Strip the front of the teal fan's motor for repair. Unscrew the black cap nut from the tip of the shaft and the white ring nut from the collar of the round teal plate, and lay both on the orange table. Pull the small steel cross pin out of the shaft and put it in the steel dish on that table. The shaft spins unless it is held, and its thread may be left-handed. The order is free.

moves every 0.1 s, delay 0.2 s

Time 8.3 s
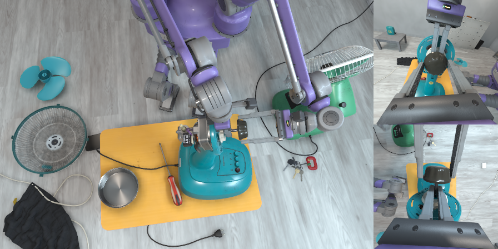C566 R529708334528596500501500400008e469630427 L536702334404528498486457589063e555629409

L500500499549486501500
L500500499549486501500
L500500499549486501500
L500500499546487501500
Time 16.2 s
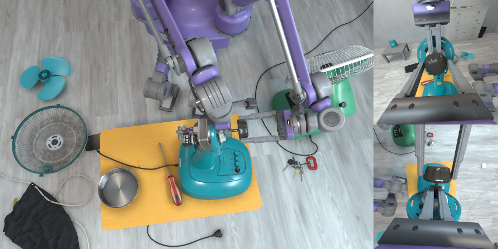C566 R529708334528596500501500400008e469630427 L536702334404527500494479597061e555630408

L500502500554484499500
L500501500555484500500
L500501500555484500500
L500501500551486500500
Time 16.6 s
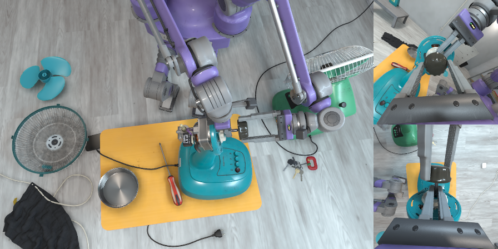C566 R529708334528596500501500400008e469630427 L537702334404527499476416549061e555629409

L500501500532491500500
L500501500512497499516
hold
L499500500500500500500
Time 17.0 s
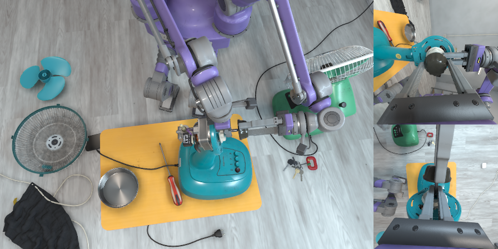C566 R529708334528596500501500400008e469630427 L537702334404527499473404490061e555629409

hold
hold
hold
L500500500478506500500
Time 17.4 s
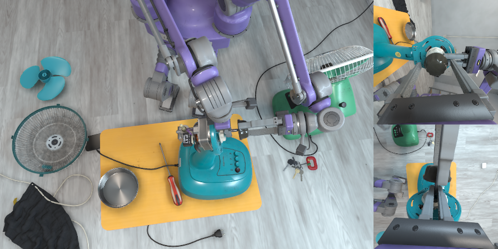C566 R529708334528596500501500400008e469630427 L536702334404527499473404489077e555629409

L500500500455513500500
L500500501446516499500
L500500501446515499500
L500500500445515500500
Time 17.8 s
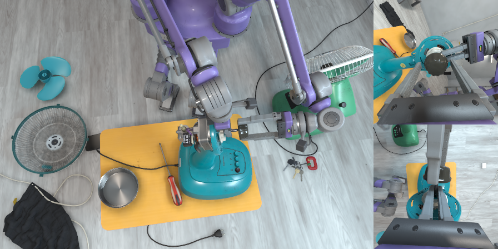C566 R529708334528596500501500400008e469630427 L536702334404528499475413542077e555629409

L500500500445516500500
L500500500445516499500
L500500500446516499500
L500500500446516500500
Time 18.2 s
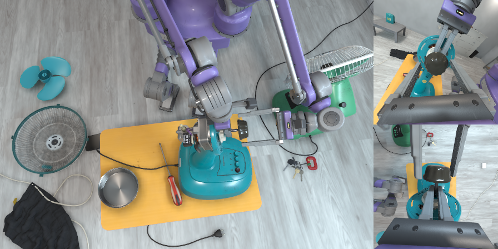C566 R529708334528596500501500400008e469630427 L536702334404528499491472595077e555629409

L500500500445516500500
L500500501445516500500
L500499501446516500500
L500500500446515500500
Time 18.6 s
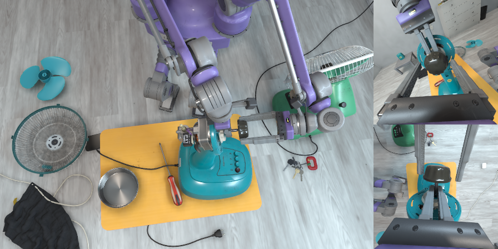C566 R529708334528596500501500400008e469630427 L536702334404527499513549586077e555629409

L500500500445515499500
L500500500445515499500
L500500500445516499500
L500500500446516500500
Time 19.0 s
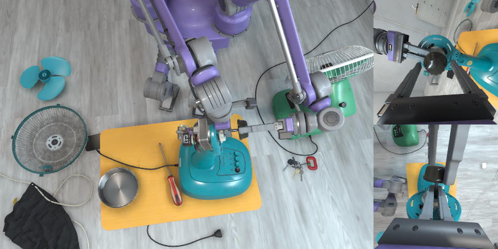C566 R529708334528596500501500400008e469630427 L536702334404528499527594520077e555629409

L500499500446516500500
L500500500445516499500
L500500500445515499500
L500500501446515500500
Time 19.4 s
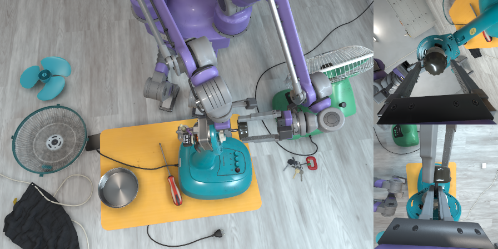C566 R529708334528596500501500400008e469630427 L537702334404528499523577441077e555629409

L500500501446516500500
L500500500445516499500
L500500500445516499500
L500500500445515500500
